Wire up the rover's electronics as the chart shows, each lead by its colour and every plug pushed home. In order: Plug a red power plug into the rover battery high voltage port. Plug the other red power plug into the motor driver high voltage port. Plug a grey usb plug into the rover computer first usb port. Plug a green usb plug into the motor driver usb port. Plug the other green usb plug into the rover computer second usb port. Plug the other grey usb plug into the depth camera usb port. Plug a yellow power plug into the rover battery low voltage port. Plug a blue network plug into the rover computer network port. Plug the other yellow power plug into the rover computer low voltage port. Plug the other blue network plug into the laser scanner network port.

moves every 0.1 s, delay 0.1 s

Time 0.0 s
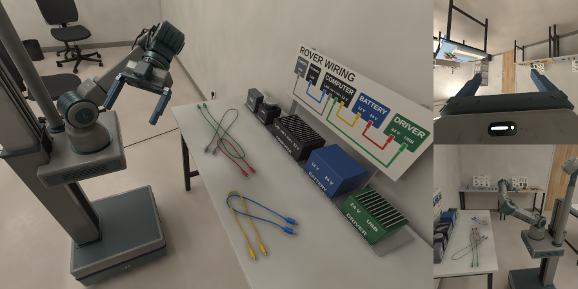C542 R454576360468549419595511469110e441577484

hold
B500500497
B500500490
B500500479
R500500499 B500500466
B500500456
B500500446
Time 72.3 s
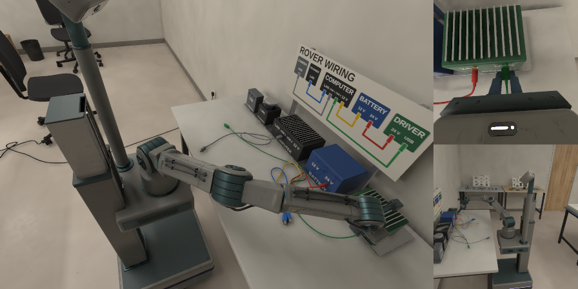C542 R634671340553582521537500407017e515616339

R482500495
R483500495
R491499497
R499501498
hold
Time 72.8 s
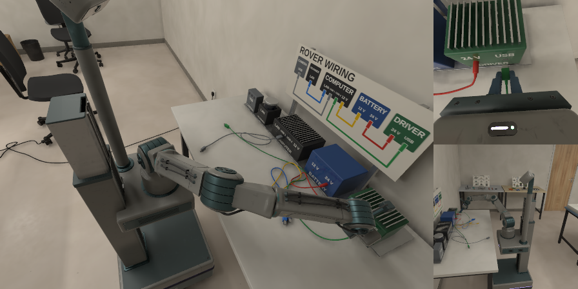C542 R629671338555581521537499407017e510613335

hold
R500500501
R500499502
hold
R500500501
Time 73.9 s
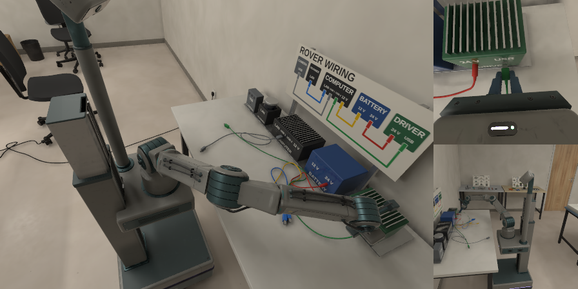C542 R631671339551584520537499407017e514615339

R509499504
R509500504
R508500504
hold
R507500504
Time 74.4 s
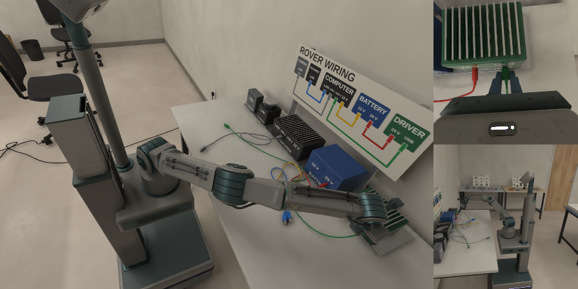C542 R633671339549585519537500407017e518617342

hold
hold
R507500504
R511500506
R512500506
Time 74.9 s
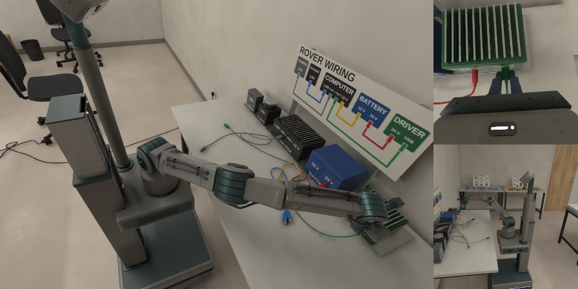C542 R634671340549585519537499407017e519617343

hold
hold
R506501503502500494500
R502501502503500491500
R503501503
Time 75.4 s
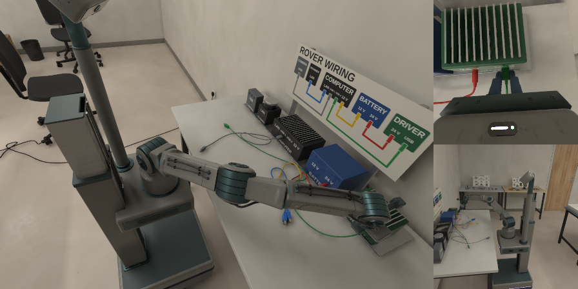C542 R634671340550584519537499407017e517616341

R506500504
R509500505
R511500506
hold
hold
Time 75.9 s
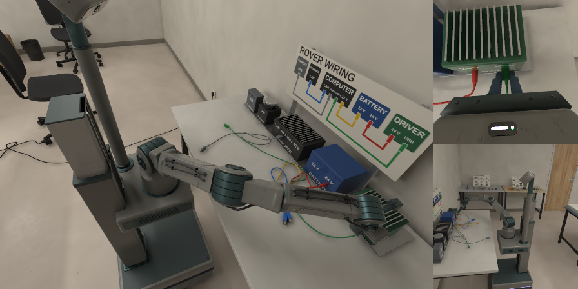C542 R634671340552583520537500407017e517617341

R506499503499501501500
R502499501497501506500
R503499502497500505500
R506499504
R509500505
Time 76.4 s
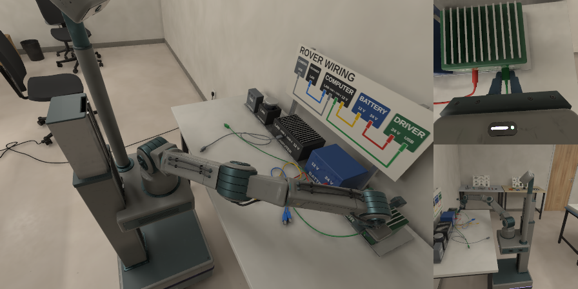C542 R634671340545587517537499407017e521617346

R511500506501500499500
R511500506
hold
hold
R511500505
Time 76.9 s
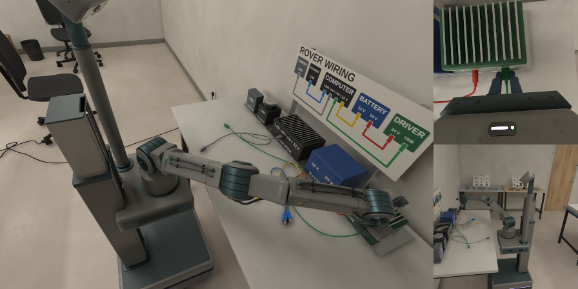C542 R634671340543588517537500407017e523619347

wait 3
R511500506
hold
hold
R503500503
R495501500
R487500497
R481500495e480490483
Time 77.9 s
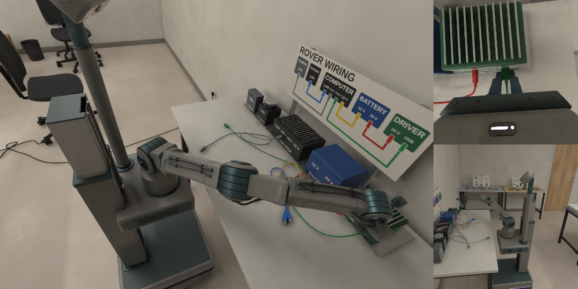C542 R634671340547587517536499407017e518615344

R482500496
R491500497
hold
hold
hold
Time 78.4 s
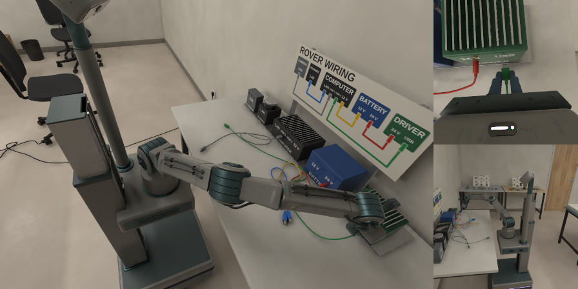C542 R629671338546587518537500407017e515614340

hold
hold
R500499502
hold
R501500502
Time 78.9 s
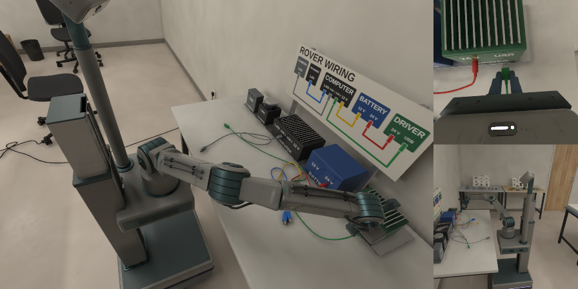C542 R629671338546587518537500407017e514613340

R506500502501500498500
R512500503501500496500
R513500504501500497500
R512500505
R512499505
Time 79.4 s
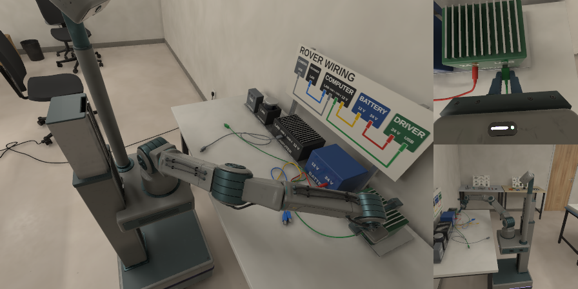C542 R633671339548586519537500407017e517616342

R513499506
R512500506
hold
R509500505
hold
R508500504
R504500503
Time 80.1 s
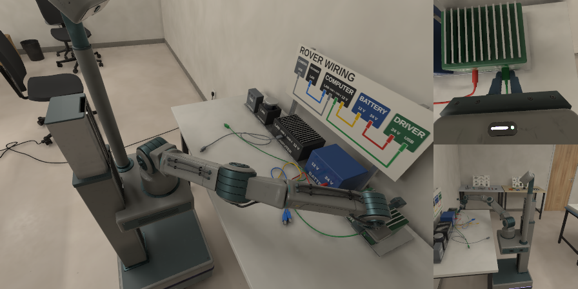C542 R634671340547586518537500407017e520618344

R501500502
R500500501
R500499502501499498512
R500499502501499499500
R499500500
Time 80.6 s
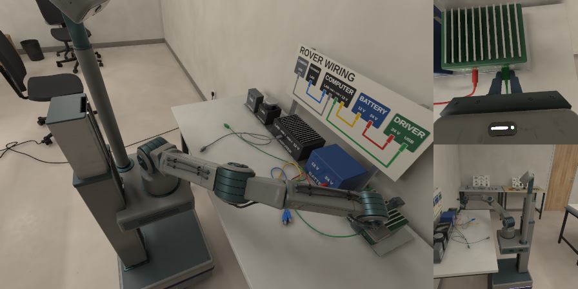C542 R634671341549585519537499407029e518616343

hold
R498498497
R493488499
R485478503500498500490
R476478521501492502500
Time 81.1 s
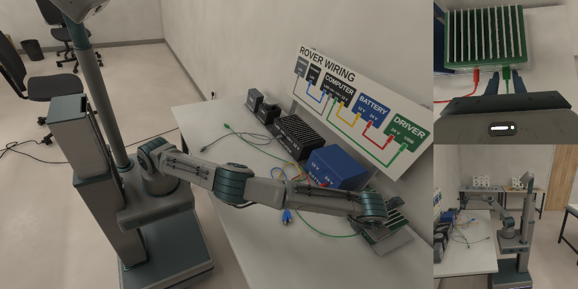C542 R632668340549585519537500407026e515613342

R470485540503486503500e481481491
R467493552504483504500e482484492
R466496554503482504500e484487494
R466498555503481504500
R466499554503481504500
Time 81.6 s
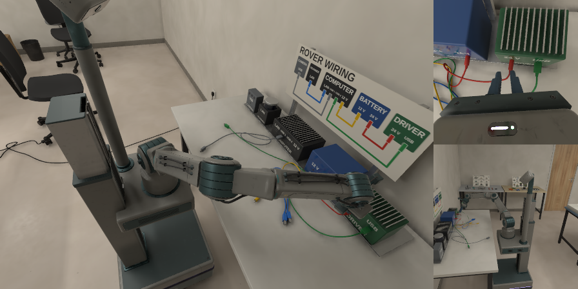C542 R617662361538586534559506420019e506604338

R465500553503482505500
R465500553502482505500
R465500552502482505500e499496502
R465500551502482505500e501498502
R465500551502482505500e504499505
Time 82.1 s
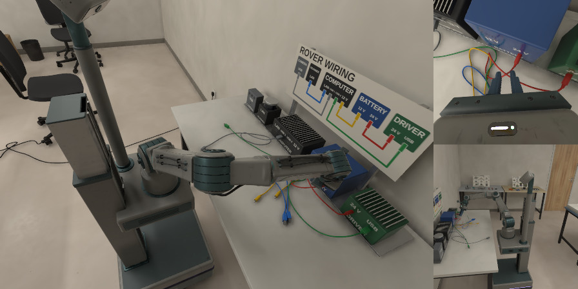C542 R602662386521587545579513440019e504601339

R465500552501482505500e506498508
R464500551501482505500
R465500550501482505500
R465500550500482505500
R465499550500482505500
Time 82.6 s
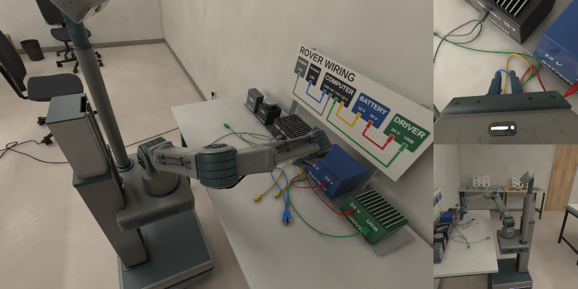C542 R584662412498586550592521468019e507599343

R465499550500482505500e517501519
R466499549499482505500e519503521
R465500549499482505500
R465500548499482505500
R465500548499482505500
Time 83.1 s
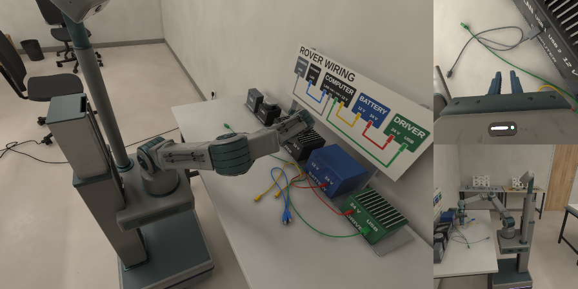C542 R565662441473586544596529501019e518599357

R466500548498482505500
R466499548498482504500e522506539
R467499547498482504500e521508541
R467500547497482504500e520508545
R467501547497482504500
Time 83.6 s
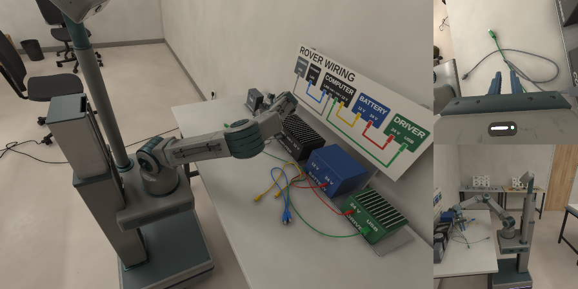C542 R548662465454584529588537529019e529602377

R468504545497482503500
R470509542497483503500
R473515538497484503500
R476521534497484503500
R481522527498487502500e508521540
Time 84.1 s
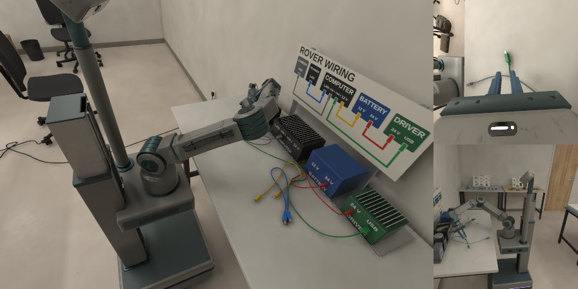C542 R534665486444582510575544550019e535606398

R485519521498490501500e505518531
R492511511499494500500
R497504504
R500500500
hold
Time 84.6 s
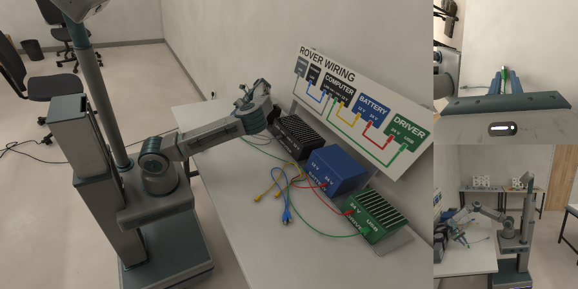C542 R528673495442582499565547560019e537613412

hold
R497504496
R494509492
R494513492
R496514496
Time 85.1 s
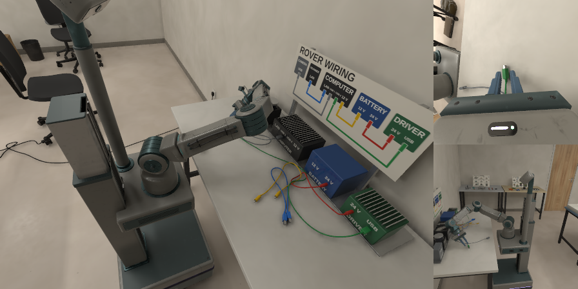C542 R526676493442582499565547560019e538613409

R498513498
R499511498
R497507496
R495504494
R494504493
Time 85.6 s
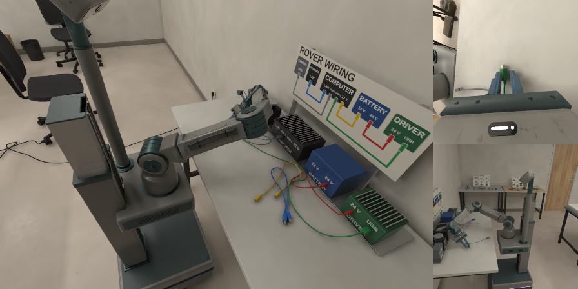C542 R525680491442581499565547560019e538614408

R494504494502500498500
R494504494504500496500
R493502494507500493500
R494502495509500490500
R498503497512500488497e494486476
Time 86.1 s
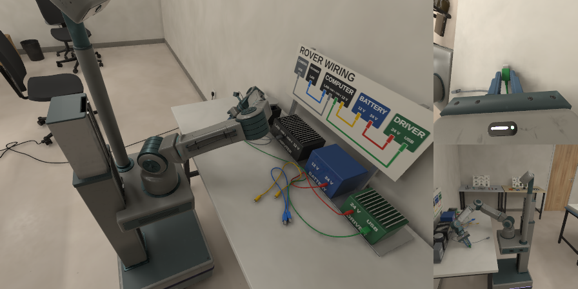C542 R522681488450586506569536563019e536609400

R500504499513500487500
R500504500513500487500
R500504500512500486500
R500504500511500487500
R500503500507500492500
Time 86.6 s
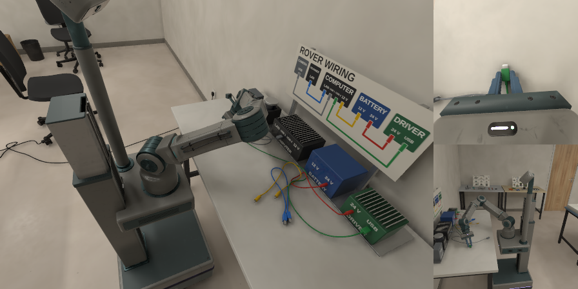C542 R521682488471592526574504568018e532601389

R500502500503500497500
hold
R501502500500500500491
R501502500499500500491
R500502500499500500491
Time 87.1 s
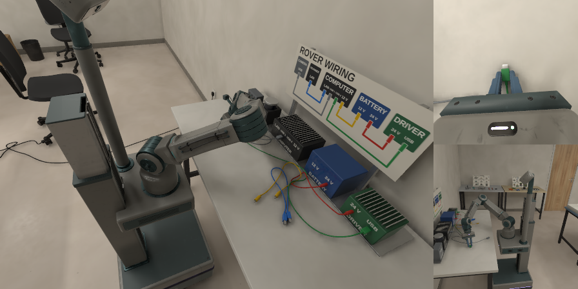C542 R521682488474592529574499568017e531600388

hold
hold
R504490497499506500500e495494493
R510479493499514500500
R522475484500524500500
R532480475500532500500
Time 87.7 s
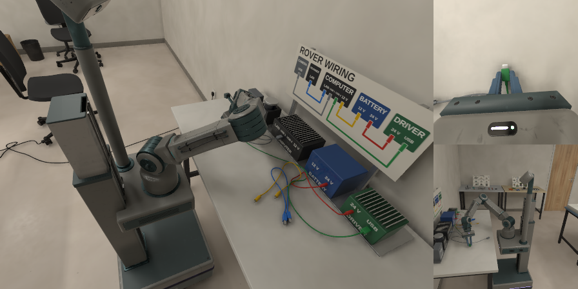C542 R524677486478592531582500558017e526595383

R539485469500537500500
R540487468500538500500
R541488468500537500500e467473484
R541488467500537500500e467474490
R540488466500537500500e467474497
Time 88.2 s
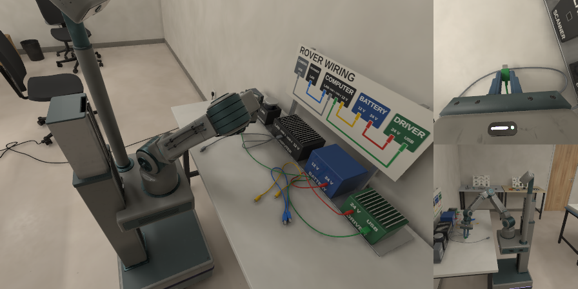C542 R542670472499592539600500504017e512582374

R540488466499537500500e467474505
R540490466499537500500e471477512
R541493467499538499500e477480518
R542498469500538499500e486485523
R543504472500537499500
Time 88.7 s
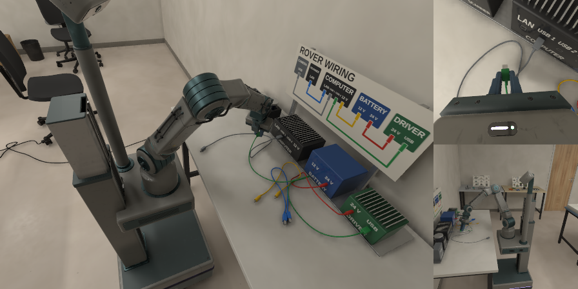C542 R564665453525592530577500436017e496569379

R542510477500533500500
R539513484499528500500
R532514494499519500500
R524512503499510499500
R513507505
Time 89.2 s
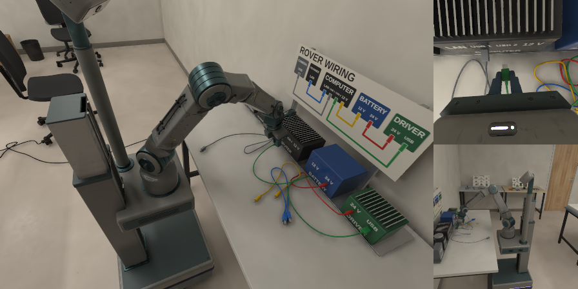C542 R583670444535592515538500408017e503571390

hold
R500500500
hold
hold
hold
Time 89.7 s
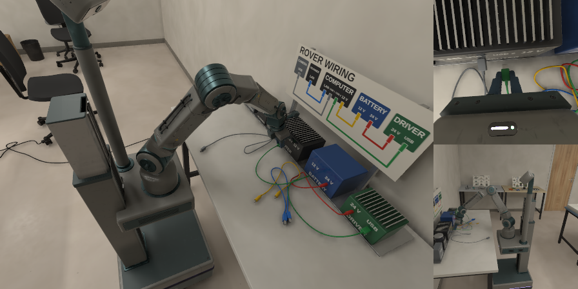C542 R585672445536592514537500407017e504572391

R505500502501500499500
R511499503
R512499504
R510500504
R509500504500500499500
R509500503
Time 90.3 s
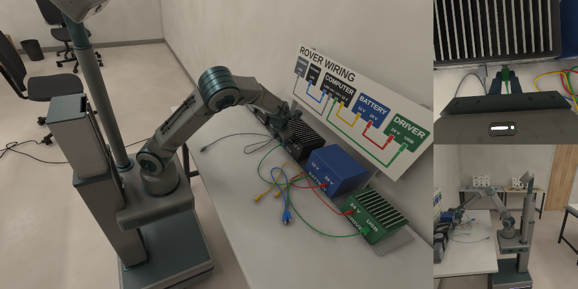C542 R589671446537592515537500407017e507574391

R510499504
R511499505
hold
hold
R503499501
